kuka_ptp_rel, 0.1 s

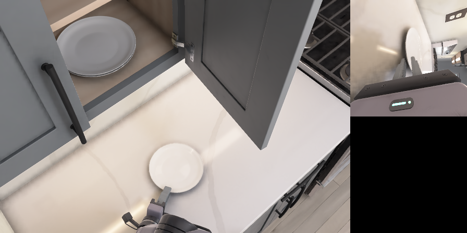R joints -25 103 61 -110 76 51, 559 -13 27, 47 -78 -42, 22 -36 91, 18. Torso joints 456. Camera 141 265 1296, 43 -34 -84, -64 -76 -2

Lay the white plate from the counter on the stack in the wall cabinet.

PTP_REL {A1 0.64, A2 0.19, A3 -0.26, A4 -0.50, A5 -0.22, A6 0.01}
